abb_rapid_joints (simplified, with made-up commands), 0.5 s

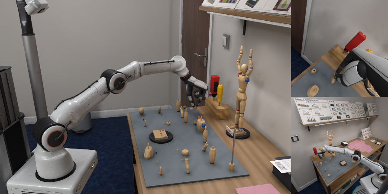R joints -48 58 37 -32 60 12, 660 626 71, 0 0 -100, 89 45 0, 0, tips 21 54 176, 23 77 178, 9 63 91, -14 60 81, -31 59 73. Torso joints 383. Camera 626 -925 697, -16 92 -35, 99 16 -3
MoveAbsJ [-48.1,57.7,37.0,-32.4,60.1,11.5], v10, fine, tool0;
g_MoveTo 0.0;
Set_thumb [21.5,53.7,176.5];
Set_index [23.1,77.2,178.1];
Set_middle [9.1,63.4,90.8];
Set_ring [-14.5,60.2,80.8];
Set_little [-31.1,58.9,73.2];
Set_torso [382.6];

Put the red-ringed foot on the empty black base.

MoveAbsJ [-47.8,48.6,48.2,-32.9,57.6,14.5], v100, fine, tool0;
Set_thumb [21.8,56.9,175.3];
Set_index [23.4,74.8,177.1];
Set_middle [9.1,61.9,95.6];
Set_ring [-14.4,59.2,84.8];
Set_little [-29.7,56.9,77.6];
